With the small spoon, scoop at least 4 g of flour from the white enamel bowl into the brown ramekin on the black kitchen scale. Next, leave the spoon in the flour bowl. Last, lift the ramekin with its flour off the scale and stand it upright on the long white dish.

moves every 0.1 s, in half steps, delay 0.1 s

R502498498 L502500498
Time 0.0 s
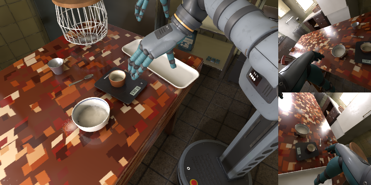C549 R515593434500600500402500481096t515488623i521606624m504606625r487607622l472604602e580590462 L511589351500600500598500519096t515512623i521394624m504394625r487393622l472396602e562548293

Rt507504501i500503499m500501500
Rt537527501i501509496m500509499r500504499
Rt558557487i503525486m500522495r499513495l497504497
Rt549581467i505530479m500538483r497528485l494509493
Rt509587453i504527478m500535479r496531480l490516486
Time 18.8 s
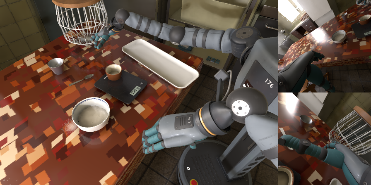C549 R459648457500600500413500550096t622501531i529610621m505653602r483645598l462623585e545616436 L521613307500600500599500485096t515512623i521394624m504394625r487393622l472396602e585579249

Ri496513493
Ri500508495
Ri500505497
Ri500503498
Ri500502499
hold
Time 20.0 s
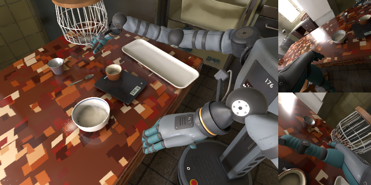C549 R457649447502600500417502556096t622501531i524629612m505653602r483645598l462623585e543617433 L521613307500600500599500485096t515512623i521394624m504394625r487393622l472396602e585579249

R491510422498514498500
R491516422499512496500
R490520424499510496500
R491526428
R494534437500502500500
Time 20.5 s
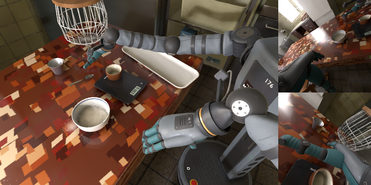C549 R454653426505600498424505565096t622501531i524629612m505653602r483645598l462623585e537618420 L521613307500600500599500485096t515512623i521394624m504394625r487393622l472396602e585579249

R496542452
R500544463
R500542473
R500536482
R502520490
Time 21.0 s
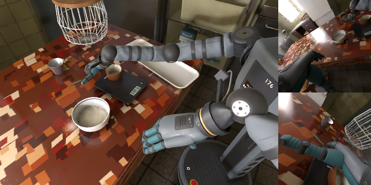C549 R452665415505600498425505566096t622501531i524629612m505653602r483645598l462623585e536622412 L521613307500600500599500485096t515512623i521394624m504394625r487393622l472396602e585579249

hold
R504498501
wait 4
R504498501
hold
R504498501
hold
hold
R504502499
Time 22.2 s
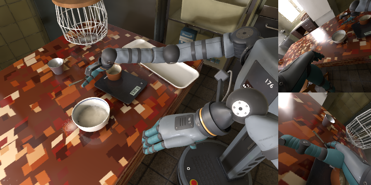C549 R452667415505600498425505565096t622501531i524629612m505653602r483645598l462623585e536622411 L521613307500600500599500485096t515512623i521394624m504394625r487393622l472396602e585579249

R504506499500500498500
R504508501501500496500
R502508500501500496500
R504508499
R505506497500500498500
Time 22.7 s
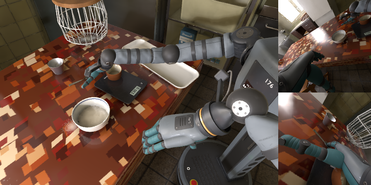C549 R452669415508600499425507566096t622501531i524629612m505653602r483645598l462623585e535621409 L521613307500600500599500485096t515512623i521394624m504394625r487393622l472396602e585579249

hold
R504504499
Ri501498501
R506502501i502497502
Ri503497502
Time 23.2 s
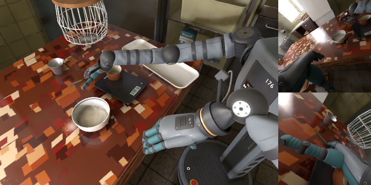C549 R452669414508600499425506566096t622501531i523630611m505653602r483645598l462623585e535621408 L521613307500600500599500485096t515512623i521394624m504394625r487393622l472396602e585579249

Ri503496503
R506502501
R514502509498496498500i502495504
R523500517498494498500i500495504
R527502525497494495500i498496503
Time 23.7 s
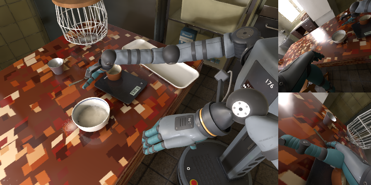C549 R453669416508600500424506564096t622501531i527629612m505653602r483645598l462623585e535622410 L521613307500600500599500485096t515512623i521394624m504394625r487393622l472396602e585579249

R529502527497494495500i495496502e515510536
R529502527499494496500i493500499
R525504524499494496500i492505495
R517504514i494505496
Ri498505496
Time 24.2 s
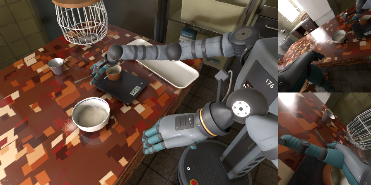C549 R459669422509600500420507560096t622501531i519628612m505653602r483645598l462623585e540626420 L521613307500600500599500485096t515512623i521394624m504394625r487393622l472396602e585579249

R506500501i505505496
Ri510505496
R504500501i510504496
Ri510504496
R506498501
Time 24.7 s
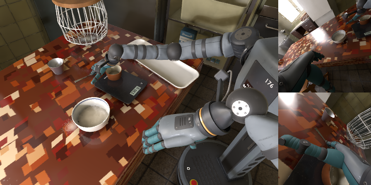C549 R459669423510599499420509560096t622501531i528633608m505653602r483645598l462623585e541627421 L521613307500600500599500485096t515512623i521394624m504394625r487393622l472396602e585579249

R515498514500494500500i504503497
R528500531500490500500
R536500539500488500500
R536498539500486500500
R534498538500484500500
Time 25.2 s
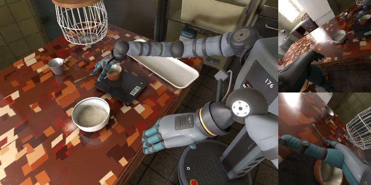C549 R465669429510599500416508553096t622501531i533636605m505653602r483645598l462623585e546629429 L521613307500600500599500485096t515512623i521394624m504394625r487393622l472396602e585579249

R534498538500484500500
R534498540500486500500
R532498540500486500500
R529498537500486500500
R525498534500488500500
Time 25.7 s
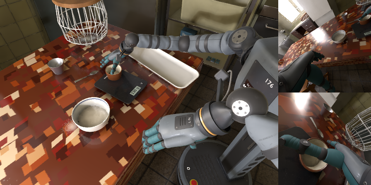C549 R474669440510600502409508540096t622501531i533636605m505653602r483645598l462623585e556630441 L521613307500600500599500485096t515512623i521394624m504394625r487393622l472396602e585579249

R524498532500488500500
R520498529500490500500
R513498517500494500500
hold
hold
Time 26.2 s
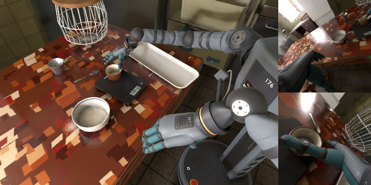C549 R478669447510600502406508532096t622501531i533636605m505653602r483645598l462623585e563628447 L521613307500600500599500485096t515512623i521394624m504394625r487393622l472396602e585580249

hold
hold
hold
R503500497
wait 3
R494486488
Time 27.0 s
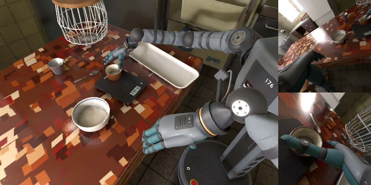C549 R478669447510600502406508533096t622501531i533636605m505653602r483645598l462623585e563628447 L521613307500600500599500485096t515512623i521394624m504394625r487393622l472396602e585580249

R484474478
R480478471500504500500
R477488464500508500500
R475494464500516500500
R473494463500524500500
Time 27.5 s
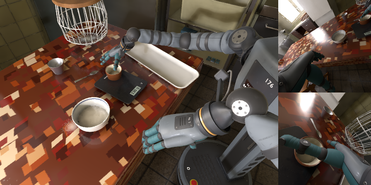C549 R473666441510599502407509535096t622501531i533636605m505653602r483645598l462623585e557628443 L521613307500600500599500485096t515512623i521394624m504394625r487393622l472396602e585580249

R470496459500528500500
R469496456502528500500
R469496456502522500500
R469498454500514502500
R472504459500506502500
